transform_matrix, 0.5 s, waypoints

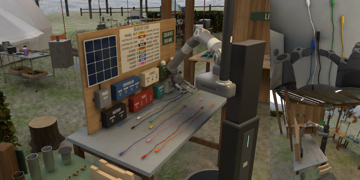R 672 -234 47, 2 -43 -90, -96 -26 11, 22, tips 0 -24 158, 30 125 157, 0 22 160, -30 123 158. Base. Camera -923 1364 851, 78 -53 -33, -57 -82 -4
matrix: 0.284 -0.959 0.019 0.672 -0.861 -0.264 -0.434 -0.234 0.421 0.107 -0.901 0.047; gripper: 0.022; thumb: 0.000 -0.024 0.158; index: 0.030 0.125 0.157; middle: 0.000 0.022 0.160; ring: -0.030 0.123 0.158
base: 0.000 0.000 0.000

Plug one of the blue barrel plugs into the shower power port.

matrix: 0.369 -0.927 0.064 0.675 -0.831 -0.360 -0.424 -0.241 0.416 0.103 -0.904 0.018; gripper: 0.018; thumb: 0.000 -0.021 0.157; index: 0.030 0.124 0.157; middle: 0.000 0.018 0.159; ring: -0.030 0.123 0.157
